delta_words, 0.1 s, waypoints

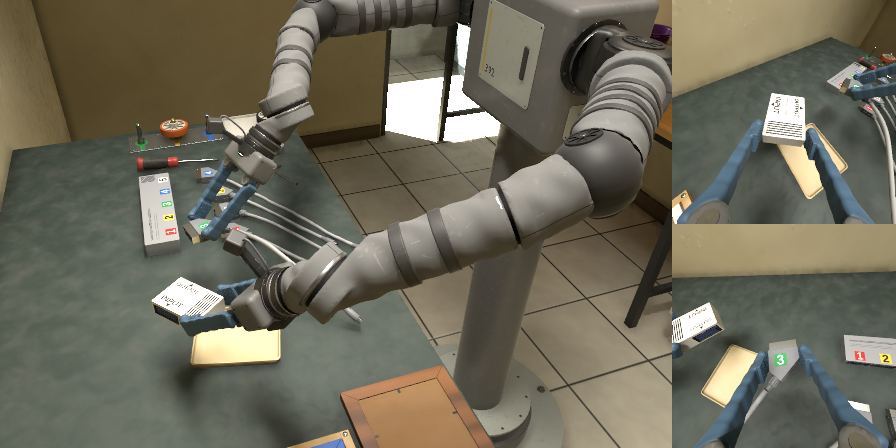R -230 624 863, -59 71 -39, -55 0 83, 46. L -183 623 641, -71 58 41, 52 3 85, 64. Camera 776, 0 59 81, 100 -1 0

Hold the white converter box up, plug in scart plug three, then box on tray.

R right 44 up 10 near 46 ccw 8 close 10 L left 18 up 10 away 55 cw 12 close 10
